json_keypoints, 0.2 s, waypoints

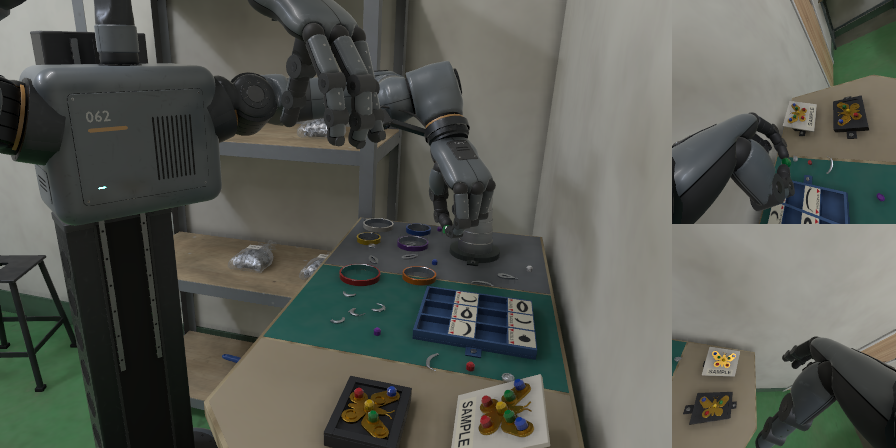R 585 18 372, 0 0 -100, 100 0 0, 96, tips 17 -13 122, 29 106 123, 6 107 125, -18 107 121. L 548 281 185, -1 0 -100, -94 33 1, 0, tips 17 -33 108, 25 -56 109, 6 -44 65, -13 -42 58. Base. Camera 972 -286 440, -73 60 -33, 63 77 1
{"right": {"points": [585.0, 18.3, 491.8, 527.1, 18.1, 371.7, 643.1, 18.1, 371.8], "thumb": [16.9, -12.7, 121.9], "index": [29.1, 106.0, 123.5], "middle": [5.6, 107.0, 124.6], "ring": [-18.0, 106.8, 121.1]}, "left": {"points": [548.7, 280.7, 305.5, 538.5, 284.2, 185.5, 557.6, 277.5, 185.4], "thumb": [17.1, -33.3, 107.5], "index": [24.7, -55.6, 109.1], "middle": [5.6, -44.4, 65.1], "ring": [-13.5, -42.0, 57.7]}, "base": [0.0, 0.0, 0.000]}

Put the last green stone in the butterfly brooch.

{"right": {"points": [585.1, 16.9, 491.7, 527.1, 16.9, 371.7, 643.1, 16.9, 371.7]}, "left": {"points": [565.1, 224.9, 298.3, 555.6, 228.9, 178.3, 574.6, 222.8, 178.3], "thumb": [18.2, -37.2, 105.5], "index": [24.7, -51.6, 107.1], "middle": [5.6, -45.2, 64.3], "ring": [-13.4, -42.8, 56.7]}}
